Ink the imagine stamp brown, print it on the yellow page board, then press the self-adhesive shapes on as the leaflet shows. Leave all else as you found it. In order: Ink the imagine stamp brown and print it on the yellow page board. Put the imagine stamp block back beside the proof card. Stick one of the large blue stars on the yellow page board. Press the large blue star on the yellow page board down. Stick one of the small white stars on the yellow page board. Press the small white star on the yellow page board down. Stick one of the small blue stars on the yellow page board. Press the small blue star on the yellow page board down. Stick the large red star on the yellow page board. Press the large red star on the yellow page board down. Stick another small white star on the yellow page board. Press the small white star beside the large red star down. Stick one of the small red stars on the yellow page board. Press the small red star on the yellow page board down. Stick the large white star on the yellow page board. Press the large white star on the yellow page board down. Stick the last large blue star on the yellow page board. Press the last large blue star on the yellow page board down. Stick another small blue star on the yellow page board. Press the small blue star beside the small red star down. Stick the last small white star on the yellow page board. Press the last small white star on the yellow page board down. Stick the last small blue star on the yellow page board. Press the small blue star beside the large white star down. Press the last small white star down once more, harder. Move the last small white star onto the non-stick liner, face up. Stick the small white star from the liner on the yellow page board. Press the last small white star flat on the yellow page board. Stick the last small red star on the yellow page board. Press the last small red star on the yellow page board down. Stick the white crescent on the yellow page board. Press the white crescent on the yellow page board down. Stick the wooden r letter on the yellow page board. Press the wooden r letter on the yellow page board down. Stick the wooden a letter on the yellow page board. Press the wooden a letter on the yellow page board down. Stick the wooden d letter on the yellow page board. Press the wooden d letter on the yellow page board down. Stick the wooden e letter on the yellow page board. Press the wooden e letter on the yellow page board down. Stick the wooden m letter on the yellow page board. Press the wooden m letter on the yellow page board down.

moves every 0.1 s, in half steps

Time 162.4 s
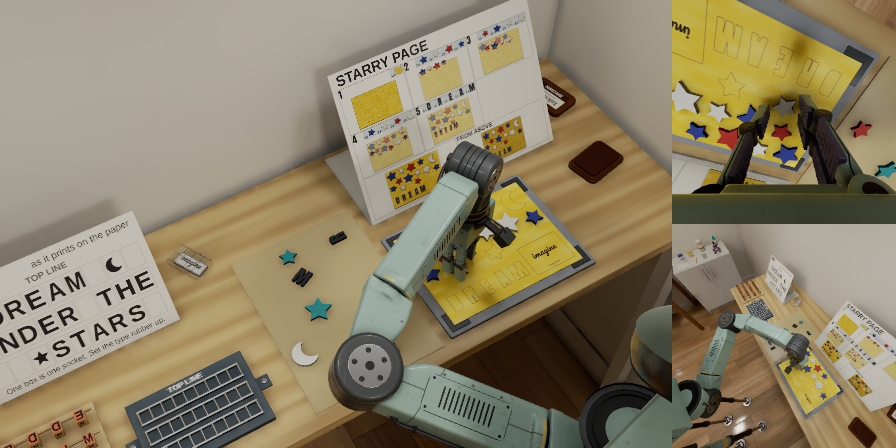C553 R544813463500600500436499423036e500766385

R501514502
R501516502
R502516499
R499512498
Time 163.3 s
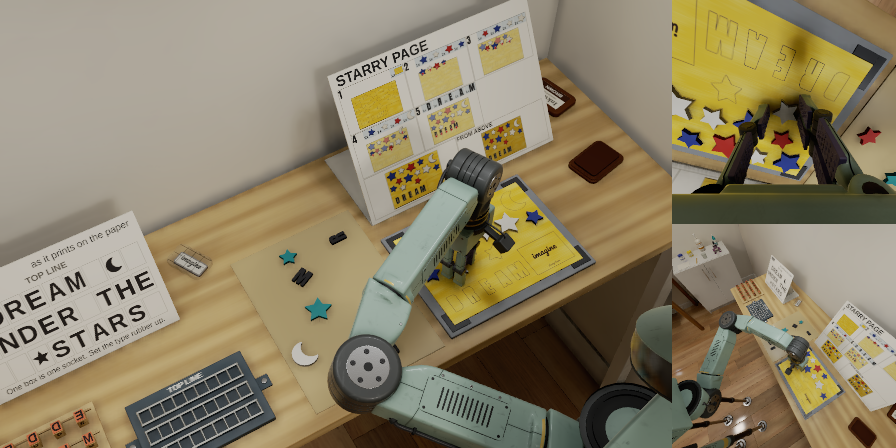C553 R544818463500600500436500423037e500768385

hold
R498500501500500500500
hold
R500500500
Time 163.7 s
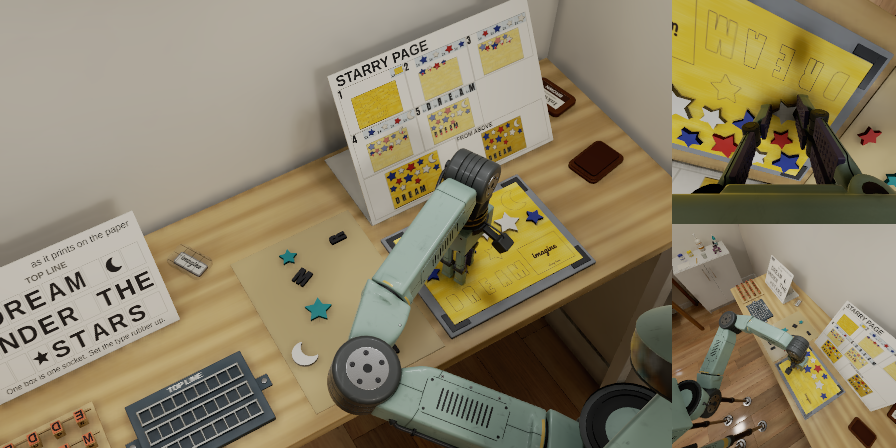C553 R544818463500600500436500423031e500768385

hold
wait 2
R500500500500500500508
hold
hold
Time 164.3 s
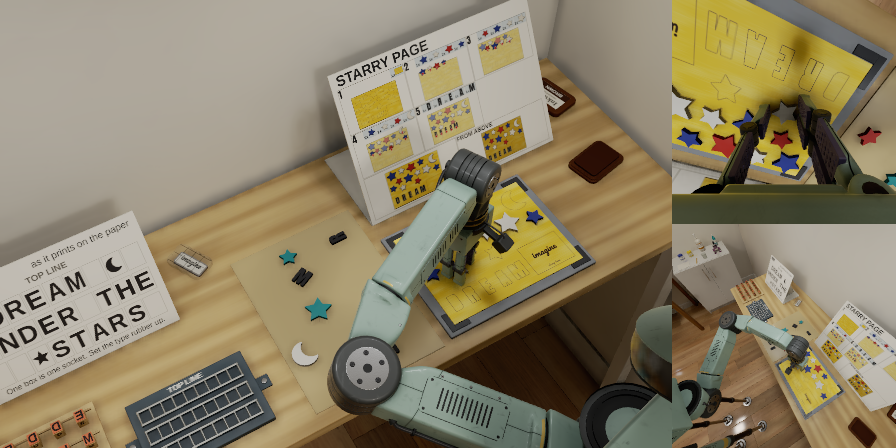C553 R544818463500600500436500423038e500768385

hold
R500494500
R500482500
R492482490497500503500
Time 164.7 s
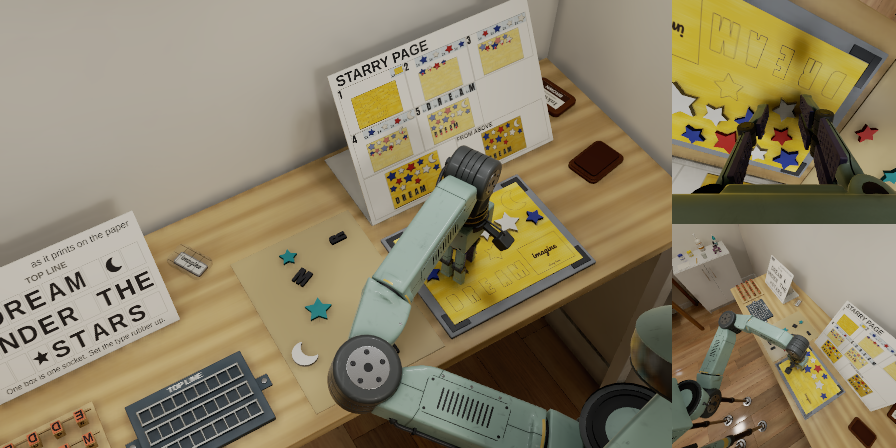C553 R544815463500600500436500423039e500767385

R474492474490500508500
R471504471490500508500
R484512483
R496514495498500501500
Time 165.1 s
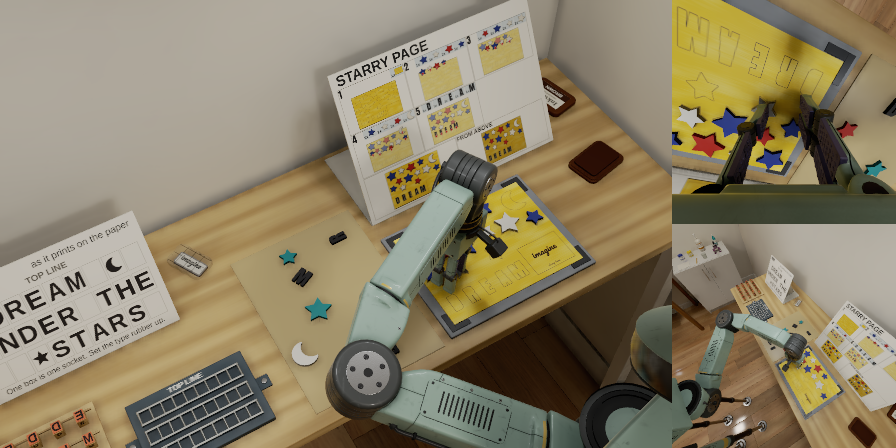C553 R540816458496600495436494423039e500766382

hold
hold
R500496500
R497486499500498500500
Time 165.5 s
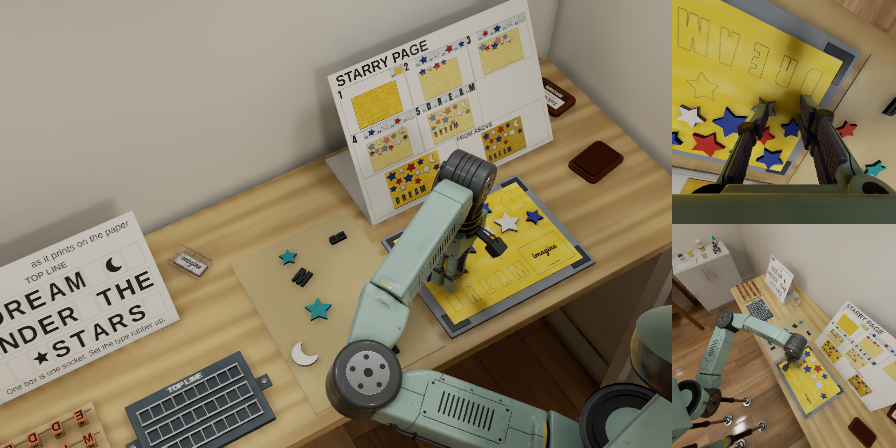C553 R539815458496600495436494423039e500765382

R486478493505490496500
R471476484510482492500
R458484478508476494500
R453490476504472498500
